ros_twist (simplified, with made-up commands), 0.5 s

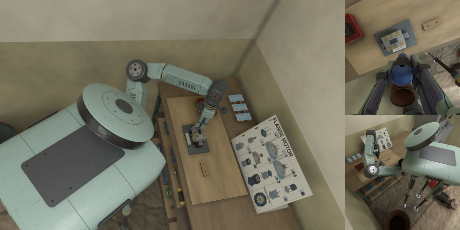R 579 -89 255, 0 0 -100, -80 -60 0, 31. Base. Camera -134 -335 1341, 48 27 -83, 71 -67 19

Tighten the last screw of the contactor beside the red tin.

twist: {linear: {x: 0.050, y: 0.095, z: 0.001}, angular: {x: 0.00, y: 0.01, z: 2.12}}
gripper: {position: 0.022}
cmd_vel: {linear: {x: 0.000, y: 0.000}, angular: {z: 0.000}}
